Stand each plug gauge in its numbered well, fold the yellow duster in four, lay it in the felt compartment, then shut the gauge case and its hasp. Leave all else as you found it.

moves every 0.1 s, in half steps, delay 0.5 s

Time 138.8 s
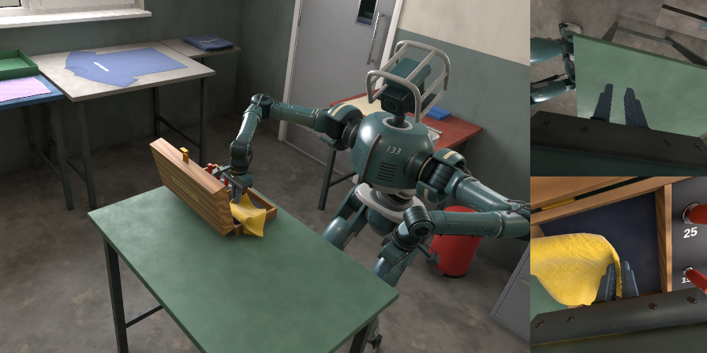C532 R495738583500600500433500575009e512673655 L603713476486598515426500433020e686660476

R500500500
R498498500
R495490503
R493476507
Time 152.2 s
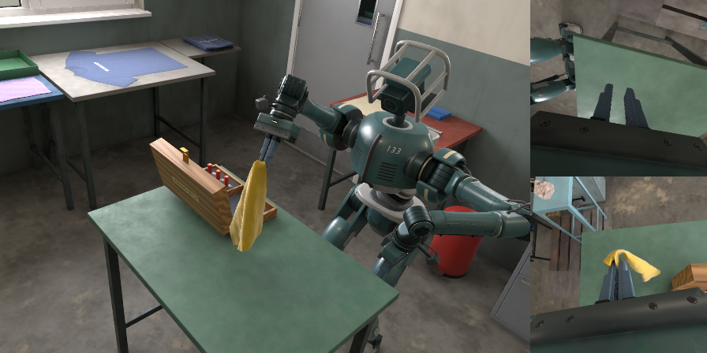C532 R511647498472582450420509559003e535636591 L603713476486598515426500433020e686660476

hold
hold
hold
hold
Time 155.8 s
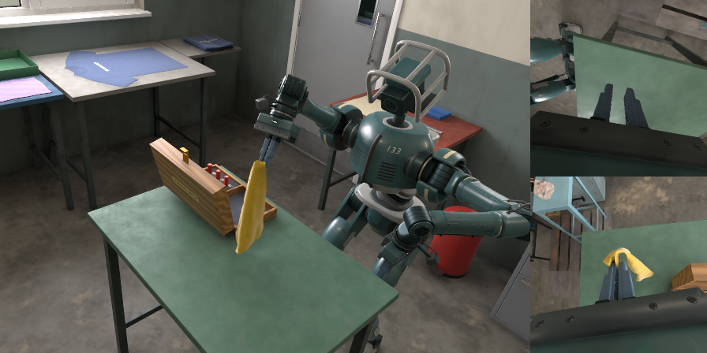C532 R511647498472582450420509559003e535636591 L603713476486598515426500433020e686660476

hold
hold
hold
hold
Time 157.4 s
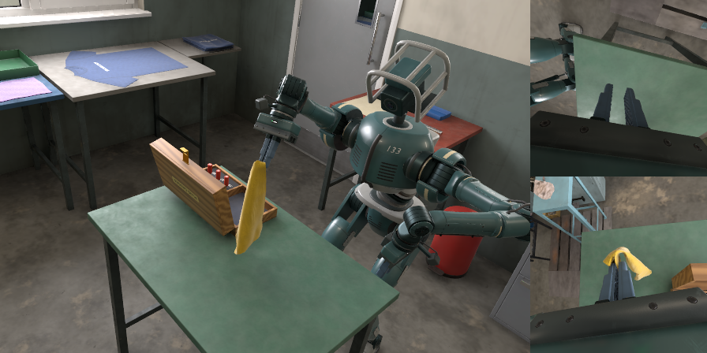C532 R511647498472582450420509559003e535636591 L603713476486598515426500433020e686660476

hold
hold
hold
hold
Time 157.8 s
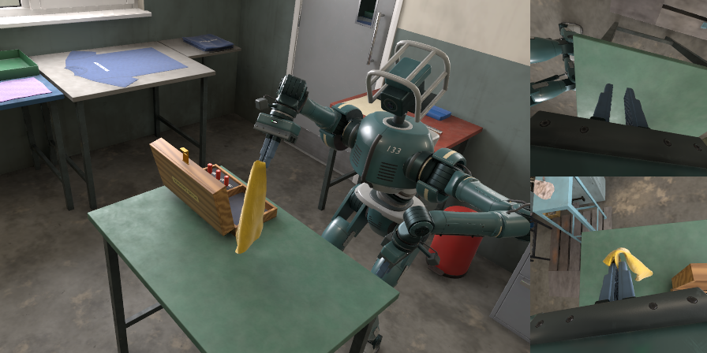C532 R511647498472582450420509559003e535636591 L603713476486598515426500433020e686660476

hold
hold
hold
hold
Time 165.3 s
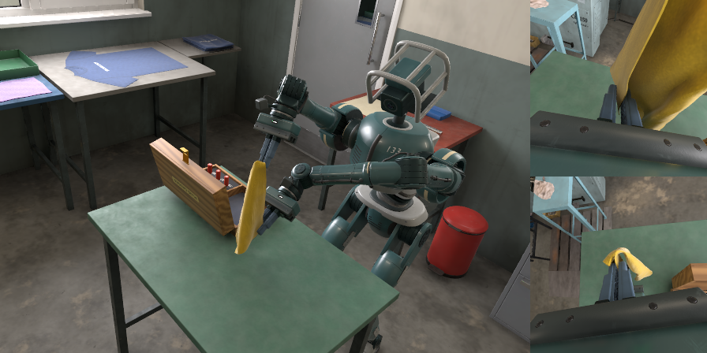C532 R511647498472582450420509559003e535636591 L512697491441550437427500568004e611644501

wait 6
L502498498
L511496494
L521492486
L536486474
L545482468
L540484471
L528490481
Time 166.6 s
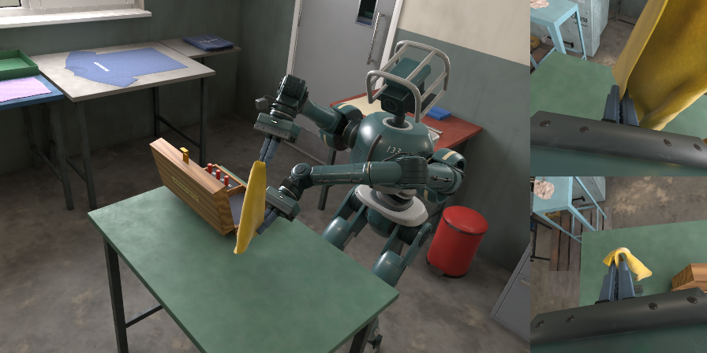C532 R511647498472582450420509559003e535636591 L512696491441550437427500568002e611644501

L514496491
hold
hold
L500500500
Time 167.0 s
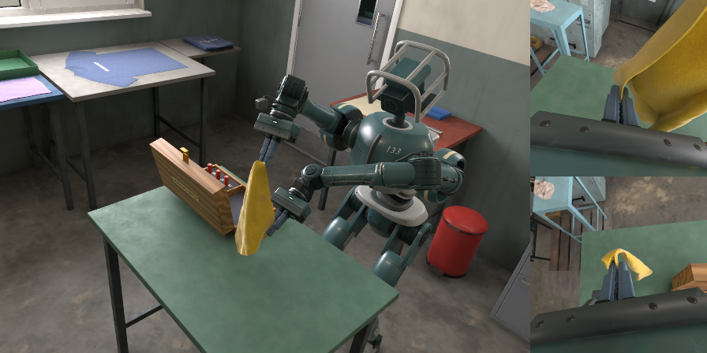C532 R511647498472582450420509559003e535636591 L520693485441550437427500568002e618641496

hold
hold
hold
hold
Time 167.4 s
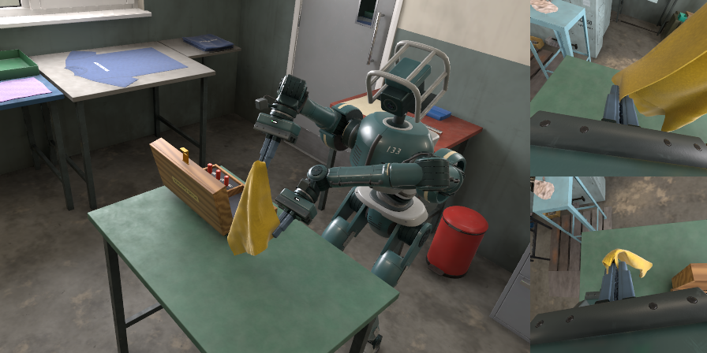C532 R511647498472582450420509559003e535636591 L522692483441550437427500568002e622640494

hold
hold
hold
hold
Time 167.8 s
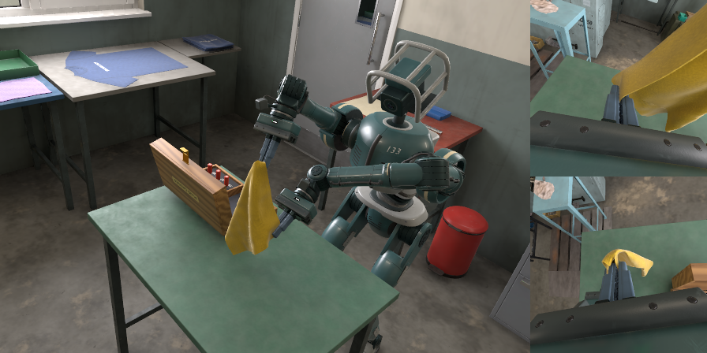C532 R511647498472582450420509559003e535636591 L522692483441550437427500568002e622640494

hold
hold
hold
hold
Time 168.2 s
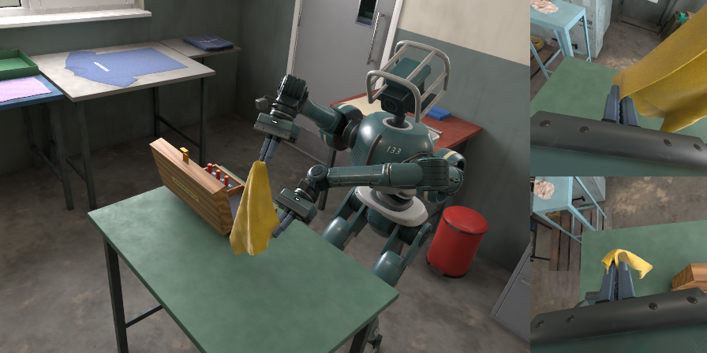C532 R511647498472582450420509559003e535636591 L522692483441550437427500568002e622640494

hold
hold
hold
hold
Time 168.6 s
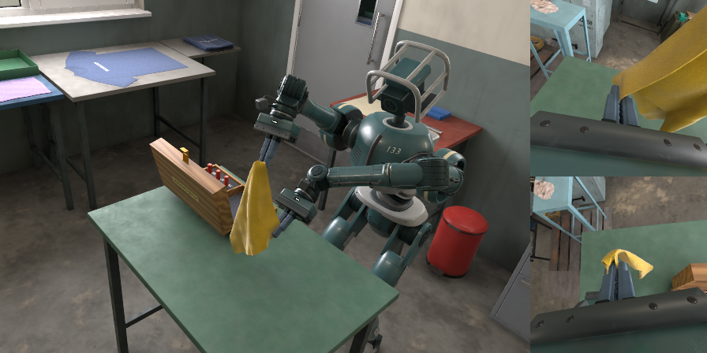C532 R511647498472582450420509559003e535636591 L522692483441550437427500568002e622640494

hold
hold
hold
hold
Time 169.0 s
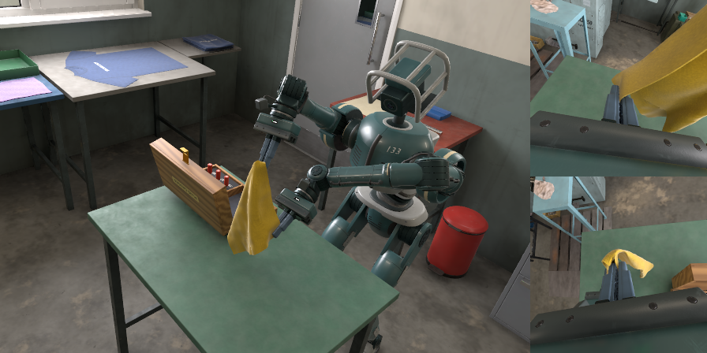C532 R511647498472582450420509559003e535636591 L522692483441550437427500568002e622640494

hold
R498504500498500502500 L508496491502502498500
R496508497498498502500 L516490479503504496500
R491514496499496504500 L528482461505508495500
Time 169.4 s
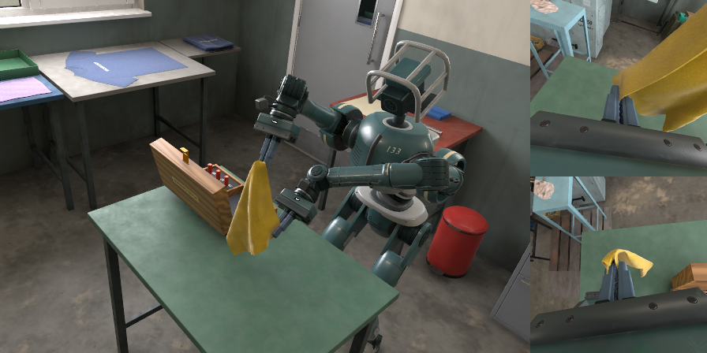C532 R511647498472582450420509559003e535636591 L522692483441550437427500568002e622640494

R489520496499494504500 L536478450507510493500
R485528493497494506500 L540472443508512491500
R481532492497494507500 L535466444508512489500e561486479
R479534492497492507500 L529458447508512489500
R481534492497492507500 L524452452508512489500
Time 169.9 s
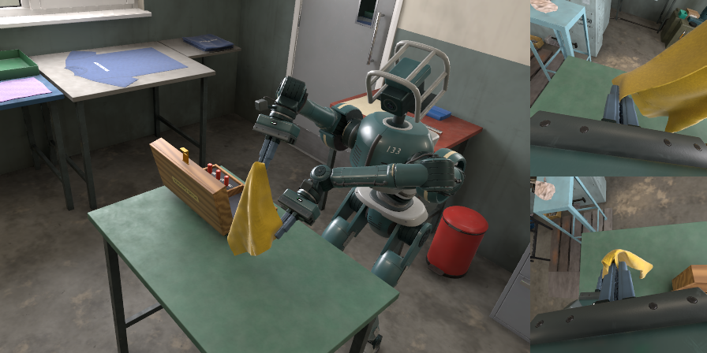C532 R510648498472581449419509558003e534637592 L525691480441552439428500570002e625640492

R481534492497492507500 L517448456508514489500
R481534494497492507500 L512444460508514489500
R483530495497492507500 L509442463508512489500
R487526495497494506500 L509446465508512489500
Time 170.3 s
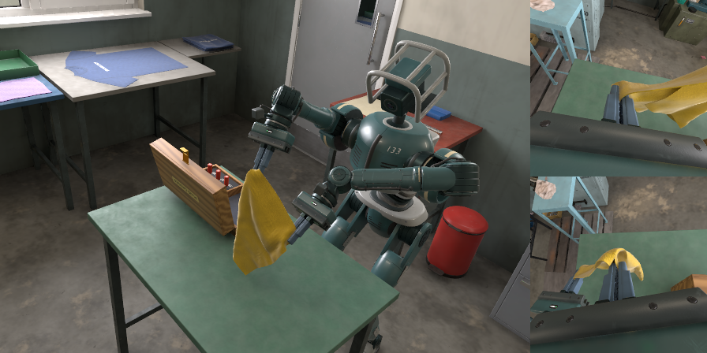C532 R507654496470579447416505555003e531640593 L533685468440559447434501575002e638638486

R493516497497496504500 L505458473506510491500
R494510497 L504472480503508494500
R496504499500498502500 L502486490
R498502500
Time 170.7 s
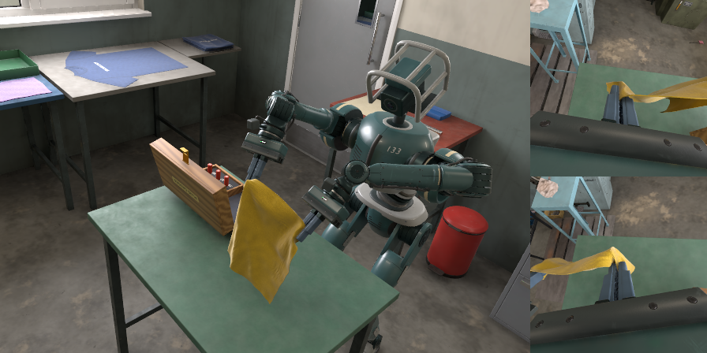C532 R503661495469576443413502550003e527644596 L536673459440567457442500581002e644637485

hold
hold
hold
hold
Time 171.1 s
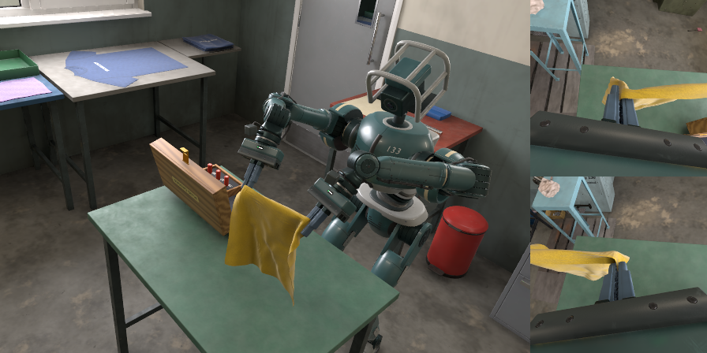C532 R501665494469574441412501547003e525647597 L537665454441572463447500585002e644637485

hold
hold
hold
hold
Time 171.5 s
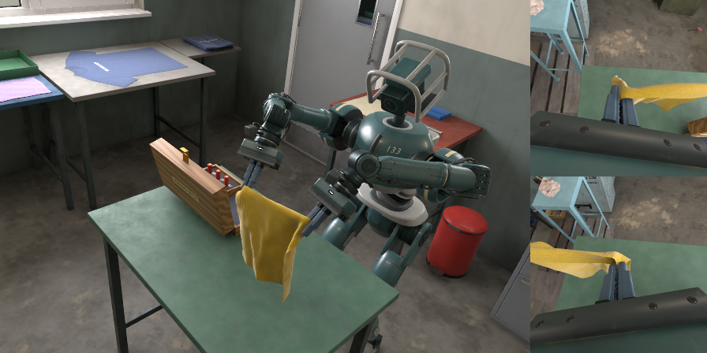C532 R501665494469574441412500547003e525647597 L537665454441572463447500585002e644637484

hold
hold
hold
hold
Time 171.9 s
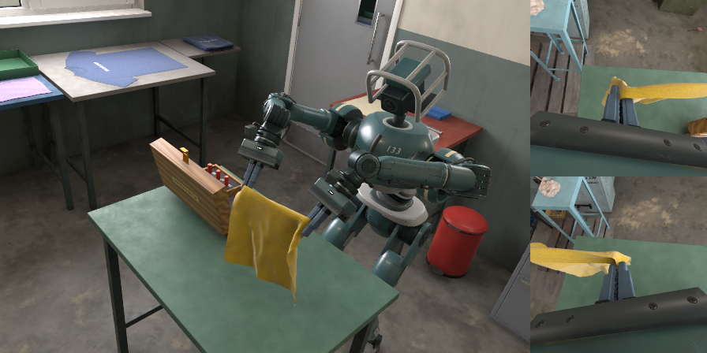C532 R501665494469574441412500547003e525647597 L537665454441572463447500585002e644637484

hold
hold
hold
hold
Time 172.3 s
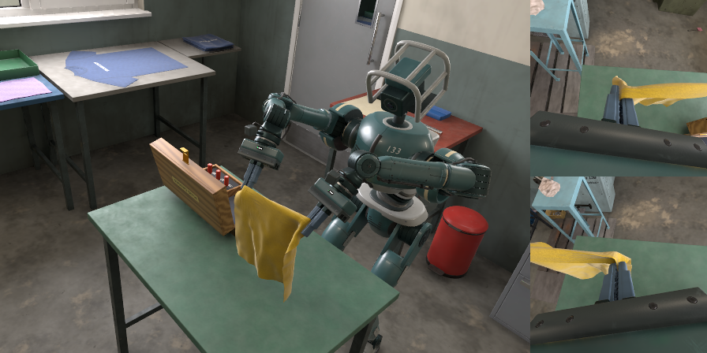C532 R501665494469574441412500547003e525647597 L537665454441572463447500585002e644637484

hold
hold
hold
hold
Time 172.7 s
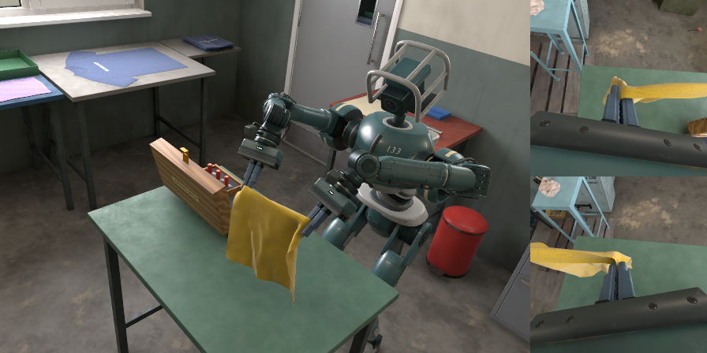C532 R501665494469574441412500547003e525647597 L537665454441572463447500585002e644637484

hold
hold
hold
hold
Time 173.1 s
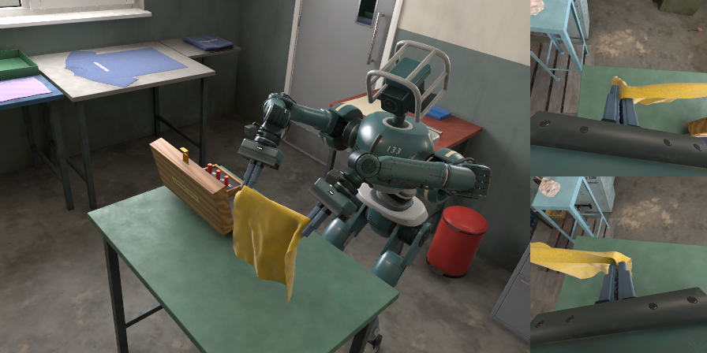C532 R501665494469574441412500547003e525647597 L537665454441572463447500585002e644637484

hold
hold
hold
hold
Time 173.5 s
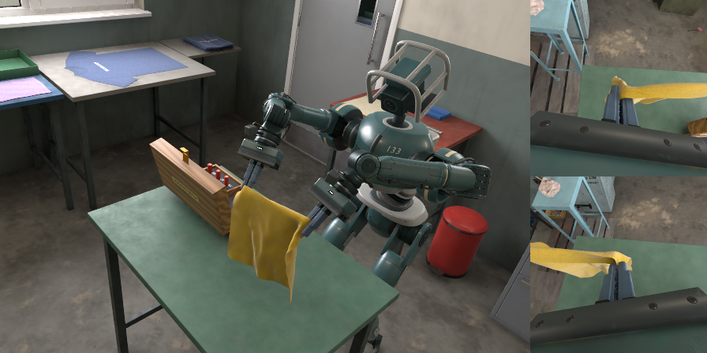C532 R501665494469574441412500547003e525647597 L537665454441572463447500585002e644637484

hold
hold
hold
hold
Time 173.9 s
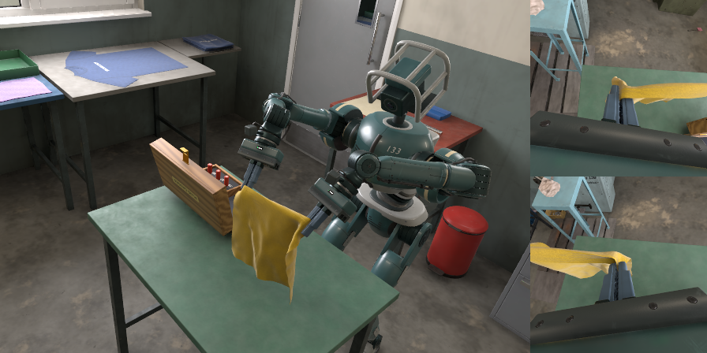C532 R501665494469574441412500547003e525647597 L537665454441572463447500585002e644637484

hold
hold
hold
hold
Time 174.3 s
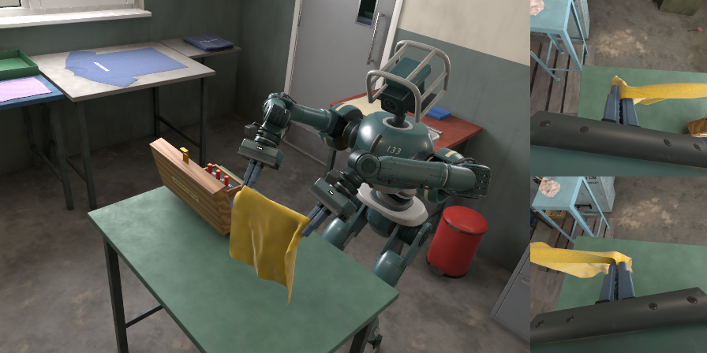C532 R501665494469574441412500547003e525647597 L537665454441572463447500585002e644637484

R502512502 L504510503
R505526507502500498500 L507524505502502498500
R508546512504498499500 L511544508503502496500
R511560514504496499500 L514560511503502494500
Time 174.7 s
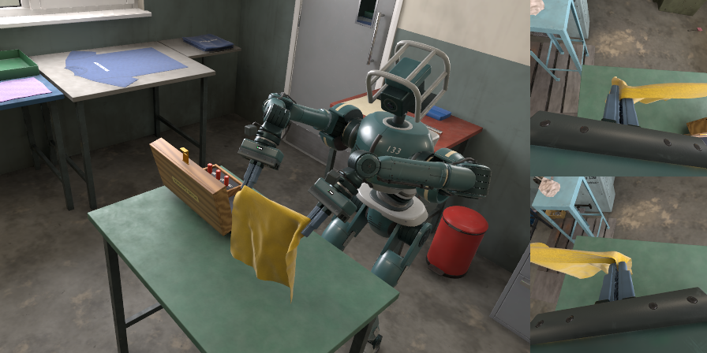C532 R501665494469574441412500547003e525647597 L537665454441572463447500585002e644637484

R513570517504496499500 L518568514503504494500
R517570518505496497500e484518521 L522568514503504494500e518512489
R522568523507496497500 L527568519503504494500
R527564530507496497500 L532564527503504494500
R534564535507496497500 L539562532503504493500
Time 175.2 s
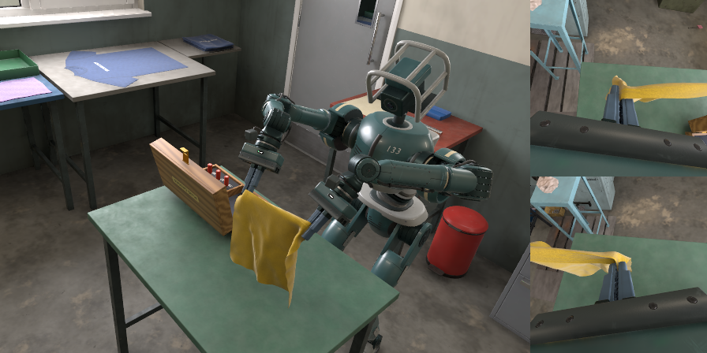C532 R502670495469575442411500546003e523649599 L538670455441573464448500585002e645638483

R539560540507496497500 L544558537503504493500
R543560543509494498500 L545556539503504493500
R543558543509494498500 L545556539503504493500
R543558541509496498500 L545558539503504493500
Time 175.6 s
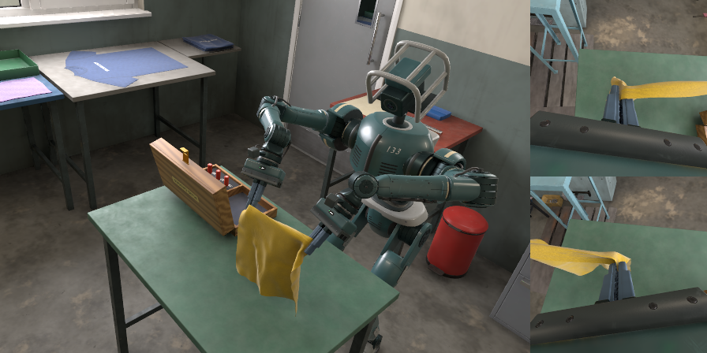C532 R506684499472577443410500543003e519653604 L543684458444576467450500586002e649641481

R543560541507496497500 L545558539503504493500e525508495
R543560541507494497500 L545558539505504493500e524508494
R543558541507494497500 L543556539505506493500
R543556541509496496500 L543556539503504493500
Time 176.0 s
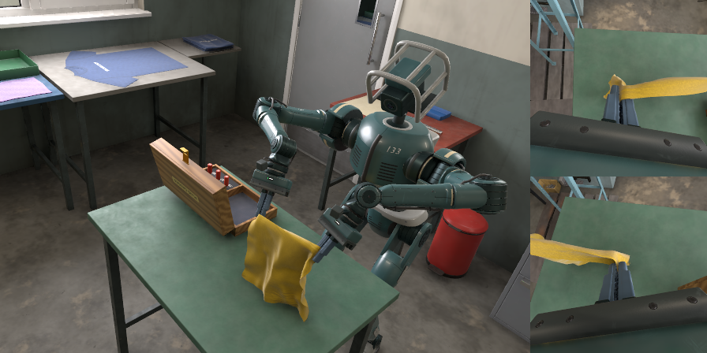C532 R514697507476580446408499540003e515657610 L551697466447579470452501588002e655644479

R543556541509496496500 L545556539503504493500e518526491
R543554541509494498500 L543552539503504493500e521536488
R541552539507494497500 L542550537503506493500
R540548536507494497500 L542548537503506493500
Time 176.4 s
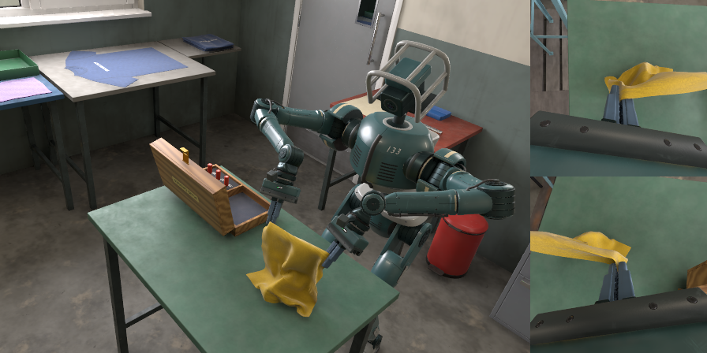C532 R523709515479583449407499536003e513661614 L560709474450582474455501589002e660646477

R540548536509494498500 L540546536503504493500
R540544536509494498500 L540544536505504493500
R540544536507494497500 L540544534505504493500e513532494
R540544536507494497500 L540544534504506491500e514534492
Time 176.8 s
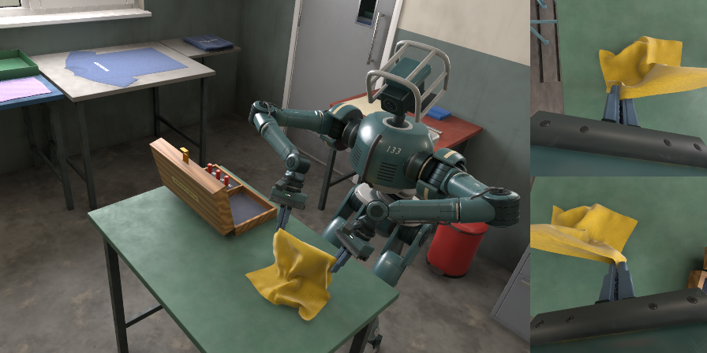C532 R532721523483586453406499533003e512664616 L569721482453586477458501591002e665651475

R540544536509496498500 L538544534503506493500
R538542536509494498500 L538542536503504493500
R536542536507494497500 L538540534503504493500
R529534528505496497500 L530532526503504494500
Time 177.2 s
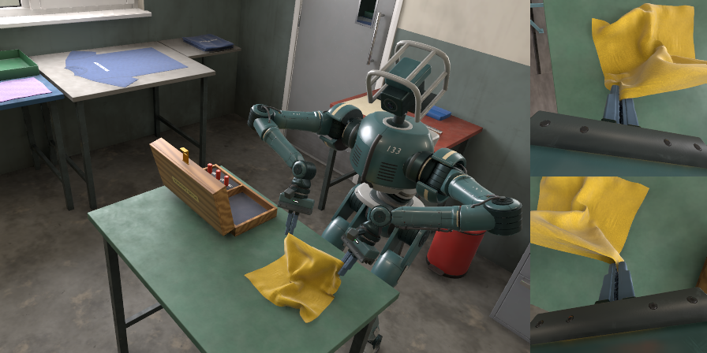C532 R541731531486589457404499529003e511668617 L578730490457588481461501592002e667656474

R521522518504498499500 L521524518503502496500
R512512511 L510512510e502510498
R504504503 Le504510499
hold
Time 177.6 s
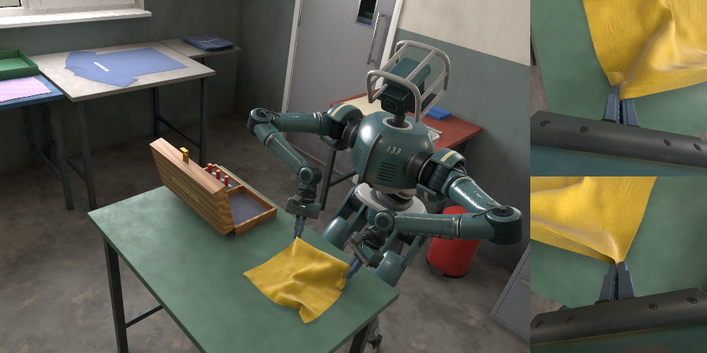C532 R549740538489592461403499525003e511672617 L586740497462591485464500593002e669662473

hold
hold
hold
hold
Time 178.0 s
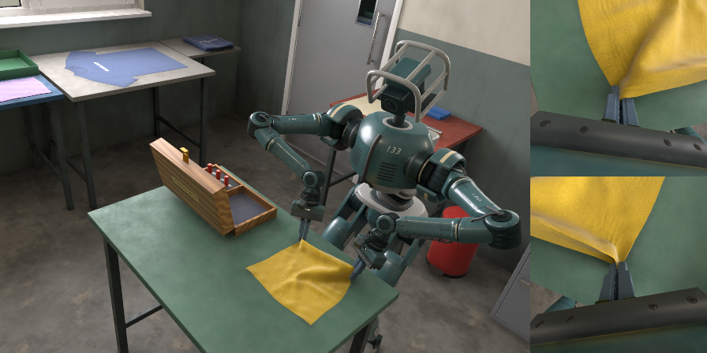C532 R554746543491593464403500523003e511675616 L591745502464593487465500594002e670665472

R502500500500500500522 L502500500500502498522
R504500503 L504500503
R503500505 L504500503500500500500
R503498505 L504498503
R503488505 L506490503
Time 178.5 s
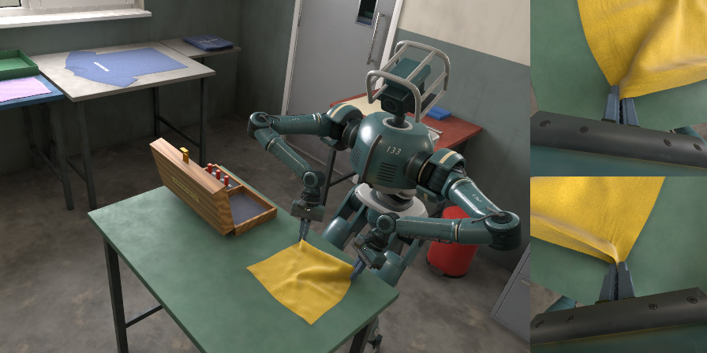C532 R554746543491593464403500523003e511676616 L591745502464593487465500594002e670666472

R505474507e499480506 L507478503
R504456511500504498500e498470512 L512460502502498500500
R502448513500510498500e500466510 L512448500502494500500
R497456506501518496500 L507456497504486499500
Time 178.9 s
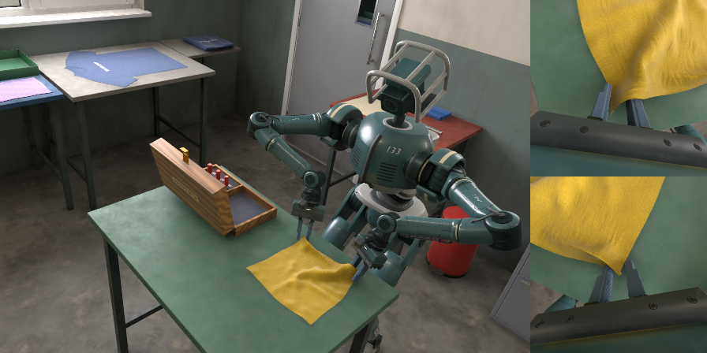C532 R555745543491593464403500523025e511676617 L592745502465593487466500594024e670666472

R494474497503526494505 L501472494509478498506
R490488490503534493500 L494486487511470496500
R488494488502538492507 L491492486511466496507
R488496488502538492500 L491494486513466496500
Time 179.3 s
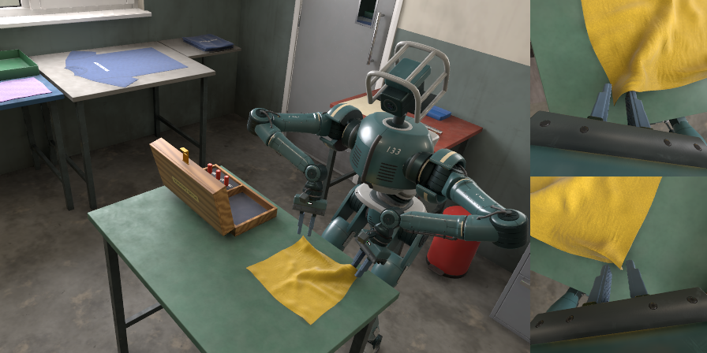C532 R555739545491593464403501525025e511672618 L594739503465593487465499594024e674664473

R488496488502538492503 L491494486513466498503
R490496488502538492500 L491496484513466496500e486490499
R490496488502538492500 L491496486511466496503
R488496488502538492500 L491496486511466496500
